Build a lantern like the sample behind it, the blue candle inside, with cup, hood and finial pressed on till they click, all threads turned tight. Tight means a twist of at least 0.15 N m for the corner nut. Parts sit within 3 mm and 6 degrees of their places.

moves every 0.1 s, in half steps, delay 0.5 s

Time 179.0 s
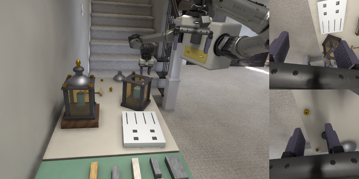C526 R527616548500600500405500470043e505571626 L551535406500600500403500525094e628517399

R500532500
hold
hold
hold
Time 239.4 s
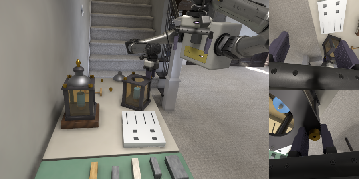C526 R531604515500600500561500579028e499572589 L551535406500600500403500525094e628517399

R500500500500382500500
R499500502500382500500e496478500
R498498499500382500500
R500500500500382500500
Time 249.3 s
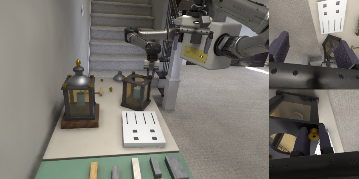C526 R531605515500600500595500469021e495552588 L551535406500600500403500525094e628517399

R498500499500618500500
R498500499500618500500
R498500499500618500500
R498500499500618500500
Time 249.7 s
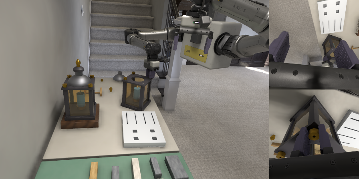C526 R531605515500600500537500407021e496555589 L552535406500600500403500525094e628516399

R498500499501618498500
R498500499501616498500e503512499
R499500497500616500500
R499500497500618500500
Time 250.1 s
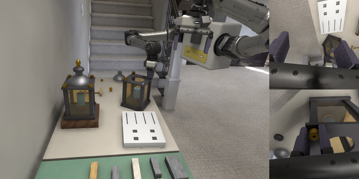C526 R531605515500600500453500412021e496557589 L552535406500600500403500525094e628517399

R498500499500618500500
R498500499500618500500
R498500499500618500500e503512497
R498500499500618500500
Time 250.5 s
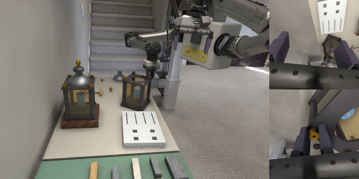C526 R531605515500600500402500480021e496560589 L551535406500600500403500525094e628517399

R498500499500618500500
R498500499500618500500
R498500499500618500500
R498500499500618500500
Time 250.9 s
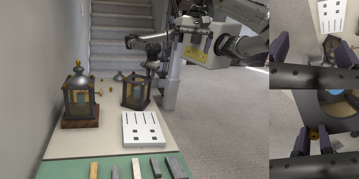C526 R531605515500600500422500562021e497564589 L552535406500600500403500525094e628517399

R498500499500616500500e504516500
R498500499500608500510
R498500499500570500507
hold
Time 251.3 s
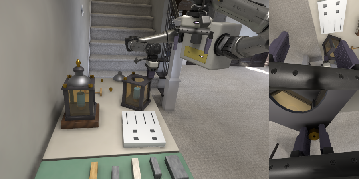C526 R531605515500600500498500600021e498569589 L552535406500600500403500525094e628517399

R498500499500504500500
hold
hold
R502500501500492500500
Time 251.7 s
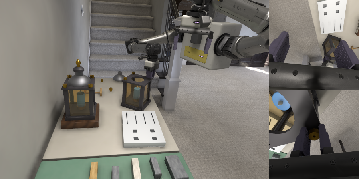C526 R531605515500600500565500576021e499572589 L552535406500600500403500525094e628517399

R500500500500452500500
R500500500500410500500
R500500500500392500500
R500500500500388500500
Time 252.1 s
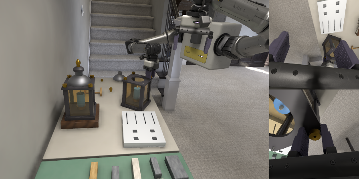C526 R531605515500600500567500575028e499572589 L551535406500600500403500525094e628517399

R500500500500386500500e494476499
R500500500500386500500
R500500500500388500500
R500500500500388500500
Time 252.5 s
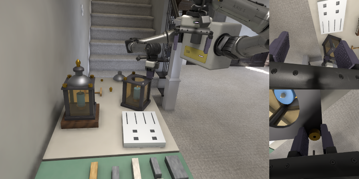C526 R531605515500600500518500598028e499570589 L551535406500600500403500525094e628517399

R500500500500386500500
R500500500500386500500
R500498500500388500500e496478498
R500500500500388500500
